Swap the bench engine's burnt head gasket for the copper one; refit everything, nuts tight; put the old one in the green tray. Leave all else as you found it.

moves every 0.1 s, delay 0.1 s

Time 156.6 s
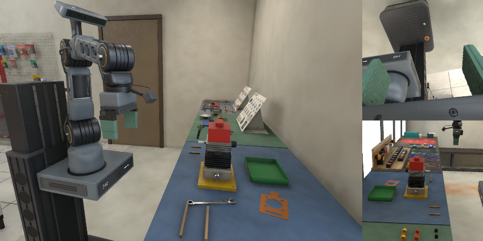C514 R459543382501600501474501403094e403486445

hold
R500497500
R500491500e500491500
R500485500e500484500
R500485500e500482500
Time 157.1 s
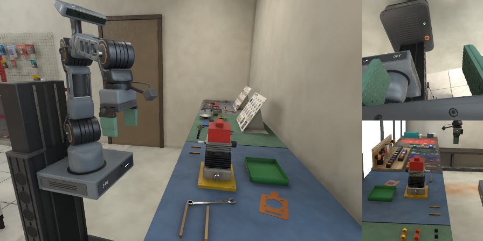C514 R459539382501600500474501403094e402482445

R500491500e500489500
hold
hold
hold
hold
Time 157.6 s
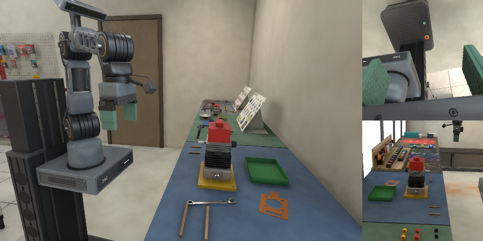C514 R459537382501600501474501403094e403480445

B501500500
B508500502
B521500505
B535500508
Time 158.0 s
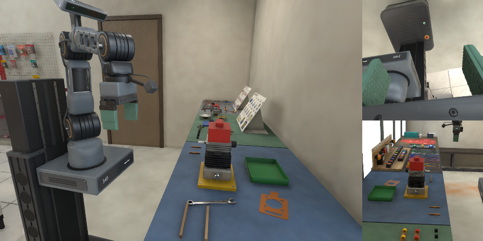C514 R463537382501600500475501403094e406480444

B547500511
B555501513
B560501515
B562501514
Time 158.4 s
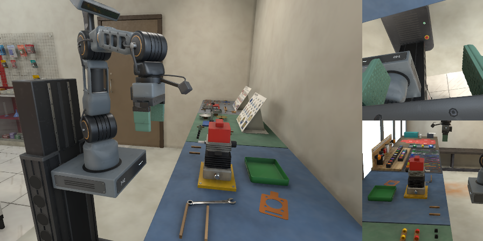C514 R491537379501600501479501402094e428480440

B561501513
B556501512
B547501510
B535500507
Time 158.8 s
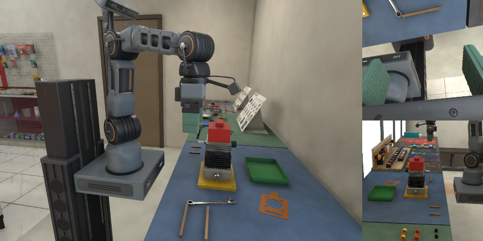C514 R514538378501600501482501402094e452480436

B522500504
hold
hold
hold
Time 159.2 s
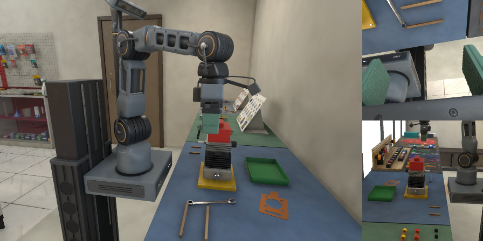C514 R519537377501600501483501401094e458480435

hold
hold
hold
hold
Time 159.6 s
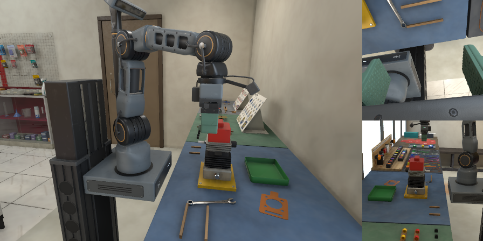C514 R519537377501600501483501401094e458480435

hold
R506501521500486500494
R511503542500471500488
R514503552500464500500
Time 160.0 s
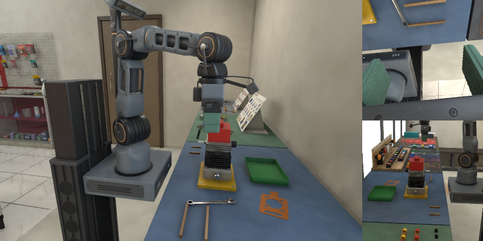C514 R523538389501600500510500400094e455479438

R514503551500464500482
R515503550500465500500
R515503551500465500485
R514504551500464501500
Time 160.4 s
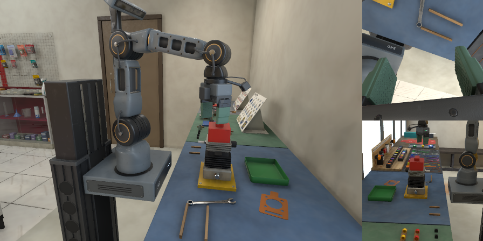C514 R529540410500600500558500419070e450479441

R514503550501464500494
R514503551501465500500
R515503551500465500494
R515503551500464500500
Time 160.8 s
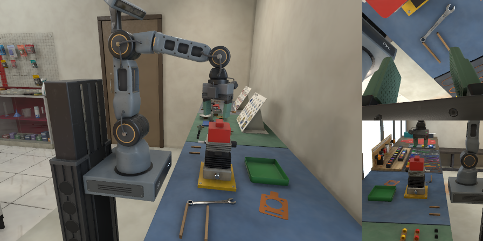C514 R534541429500600500588500453058e450479441

R514503548501466500500
R508502530501479500500
R504501511
hold
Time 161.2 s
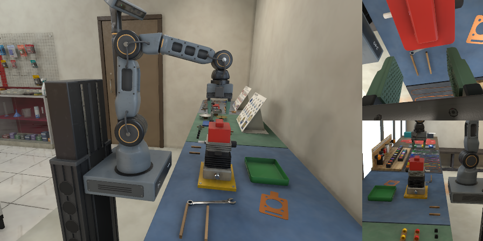C514 R537542442500600500598500483058e453479441

hold
R500500500500500500500
hold
R503505507500500500494
R508514519
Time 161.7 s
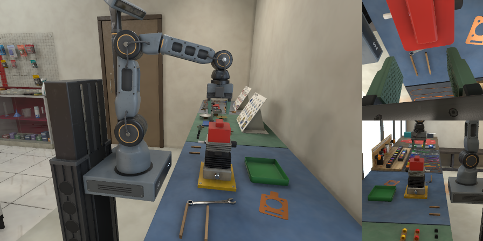C514 R538543444500600500598500482058e454479441

R509521524500499500492
R507522519
R504522510
R502521504
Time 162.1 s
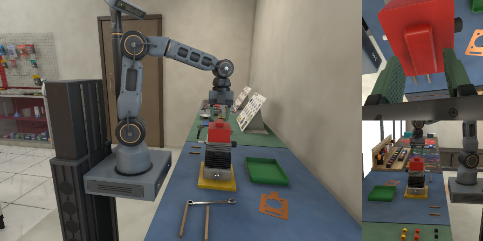C514 R541552451500600500599500483050e459479442

R501516502
R500508500
hold
hold
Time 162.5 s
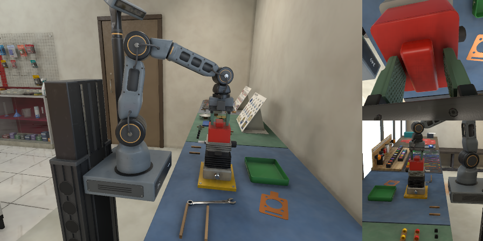C514 R541556452500600500599500483050e461480442

R500499500500500500460
R500499500500500500460
R500500500500500500460
R500500500
R500500500500500500460
R500500500500500500464
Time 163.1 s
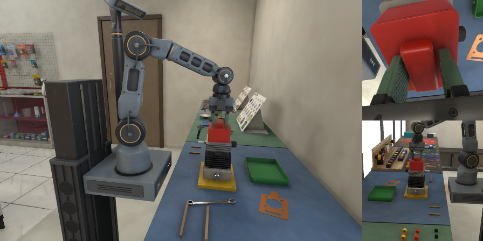C514 R541556452500600500599500483033e461480442

hold
hold
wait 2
R500491500
R500479500
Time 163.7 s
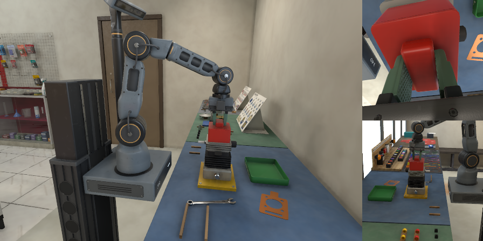C514 R541553452500600500599500483032e460480442

R500462500
R500453497
R500463484500502500500
R501481469500505500500
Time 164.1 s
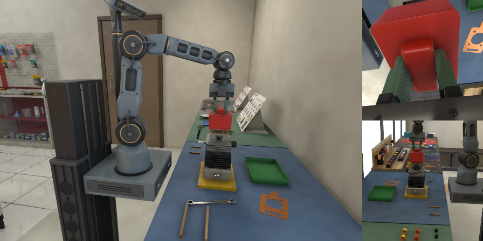C514 R541538449500600500598500483032e457479441

R502496457500506500500
R503503452500506500500
R502506449500506500500
R503507448499507500500
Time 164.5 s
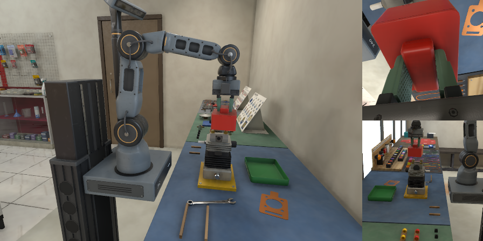C514 R542539429500600501597500474032e458479440

R503508447499507500500
R503509447499506500500
R503510447500506500500
R502511448500507500500
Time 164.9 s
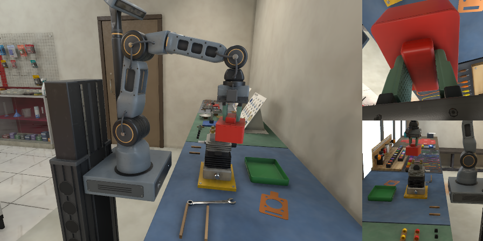C514 R543542407500600501594500465032e464480436

R502513449499507500500
R503516450499507500500
R504522455500506500500
R505529461500506500500
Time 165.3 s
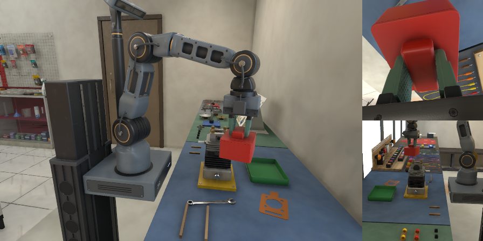C514 R544551384500600501589500455032e472483428

R507537471499507500500
R509543479499507500500
R511547485500506500500
R512549488500506500500
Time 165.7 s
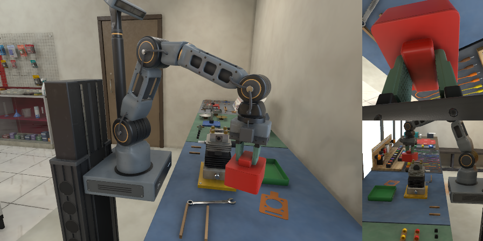C514 R548569375500600501584501446032e481488420

R513551490499507500500
R513552492499507499500
R513551493500506499500
R512549493500506500500
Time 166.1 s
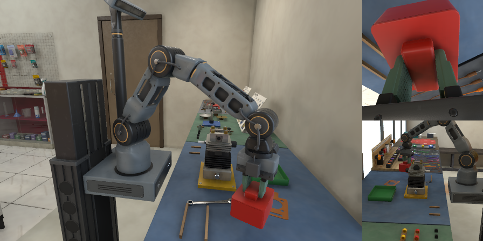C514 R553591371500600500578500438032e492496413

R508537496
R503524499500501500519
R500510501
hold
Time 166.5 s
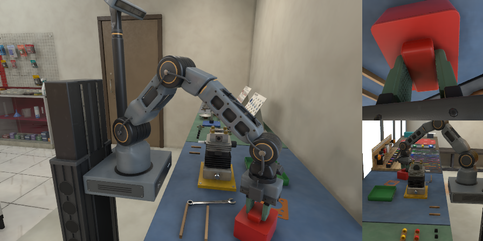C514 R555600371500600500577500436033e497502410

hold
R500500500
hold
hold
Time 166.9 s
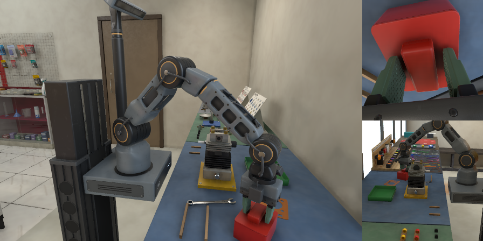C514 R555600371500600500577500436051e497502410

hold
R499488500
R499476501500501500500
R495470506500505499497
R490474512500510500500
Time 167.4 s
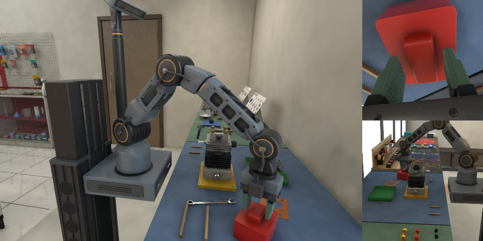C514 R554593371500600500576500435051e493498412

R483485519500515500500
R477498525500519500500
R472510531500522500493
R469516534500523500491
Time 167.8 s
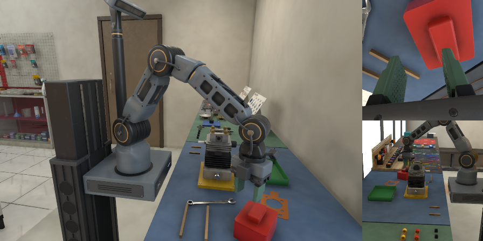C514 R546589380500600500559500419043e486491419

R468520535500524500500
R467522536500525500497
R467523537501525500500
R469521535501523500500
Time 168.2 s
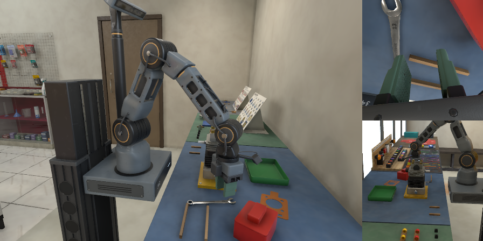C514 R530599397500600500522500402036e480486425

R480513521500515500500
R493504508
R500500500
hold
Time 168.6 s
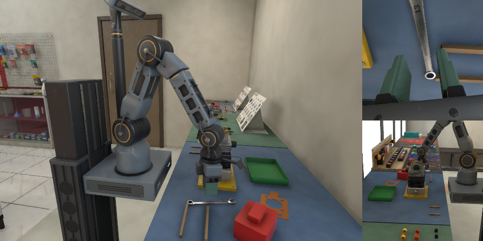C514 R525602403500600499508499400036e478485427

hold
hold
R500507500501500500494
R500515500501500500489
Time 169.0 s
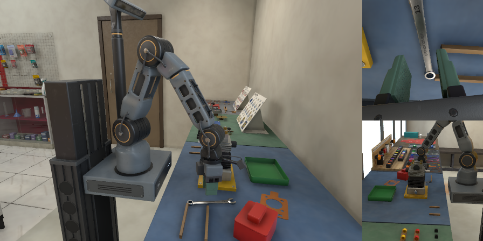C514 R525604403500600500508500400036e479486426

R499519499
R499517499
R499510500500501500500
hold
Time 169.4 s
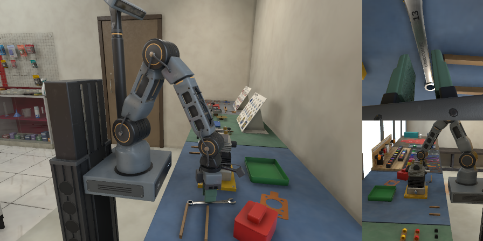C514 R525610403500600501508501400025e484488424

R500500500
hold
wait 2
R500506500
R501511500
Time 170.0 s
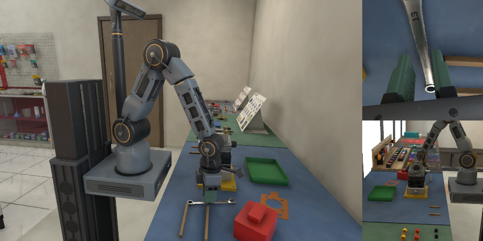C514 R525611403500600500508500400025e485489423

R501513500
R500510500
R499506500
hold
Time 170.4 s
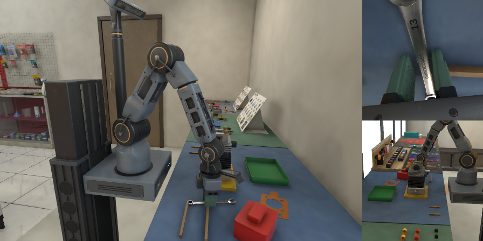C514 R525614403500600500508500400025e488491422

hold
R500503500500500501476
hold
hold
hold
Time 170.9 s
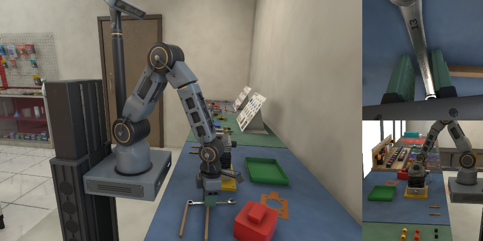C514 R525614403500600500508500400025e488491422

hold
hold
hold
hold
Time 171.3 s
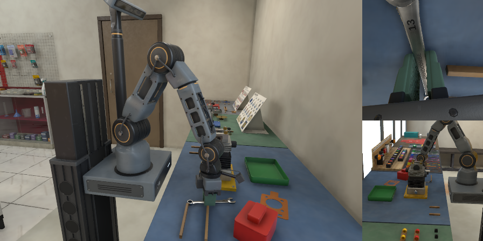C514 R525614403500600500508500400013e488491422

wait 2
R500491500
R500477500500501500500
R499460500499503500500
R499450500499505500500
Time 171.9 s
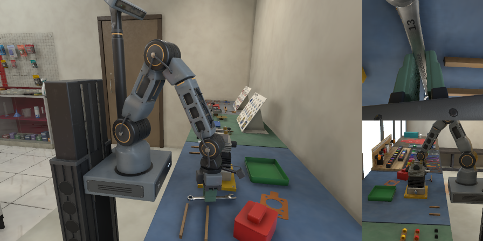C514 R525605403500600500506500400013e481486426

R500445500500505500500
R500445500500505500500
R499445499500505500500
R499446500500506501500
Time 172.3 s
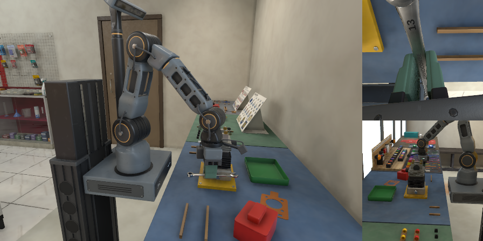C514 R525582403500600500498500400013e465481434

R501449503500507501500
R502453508500508500500
R504459514500510500500
R505466520500513500500
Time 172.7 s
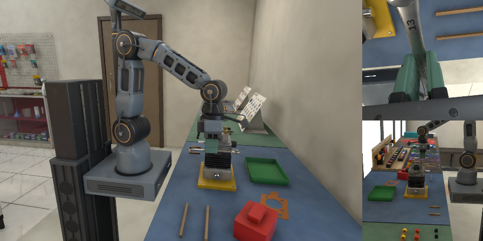C514 R526560407500600499484499401013e455479439

R507475527500516500500
R508481534500518500500
R510488541500521499500
R512494547501523499500
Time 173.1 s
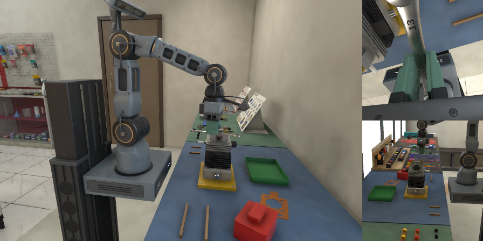C514 R529553420500600499460499408013e451479441

R513498551501525499500
R514499552501526499500
R514500553501526499500
R514501553501525500500
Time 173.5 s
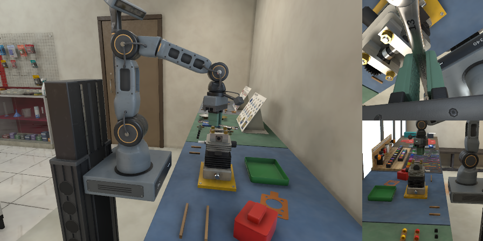C514 R535552445500600500426500432013e453479441

R514501554500525500500
R514501553500526499500
R514501552501526499500
R513503551501526499500
